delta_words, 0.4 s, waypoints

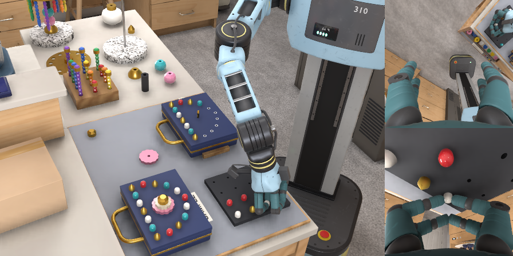R 229 898 793, 32 94 -11, 33 0 94, 8, tips 18 -13 108, 19 11 108, -19 6 107, -19 -6 107. L 494 577 800, 0 100 0, -91 0 43, 112, tips 19 66 131, 19 -66 131, -19 -66 131, -19 66 131. Base. Camera 920, 2 64 77, 100 -3 0

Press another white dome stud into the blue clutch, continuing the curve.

R left 2 up 44 away 3 tipaway 0 close 8t500502499i500498499m500499500r500501500 L right 0 B500500500
